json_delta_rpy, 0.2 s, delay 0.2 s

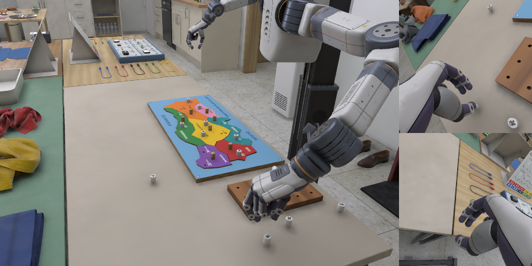R 399 -479 169, 0 0 -100, 100 0 0, 23, tips 15 28 124, 24 66 125, 6 66 125, -10 40 66, -21 40 59. L 248 749 69, 0 -1 -100, -100 8 -1, 22, tips 15 -28 125, 24 -65 125, 7 -65 125, -10 -40 66, -21 -39 59. Base. Camera 406 1294 549, -2 -89 -46, -100 1 1

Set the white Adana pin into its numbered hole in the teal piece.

{"left": {"position": {"x": 0.2, "y": 0.9, "z": -0.7}, "rotation": {"roll": 0.0, "pitch": -0.1, "yaw": 0.1}}}
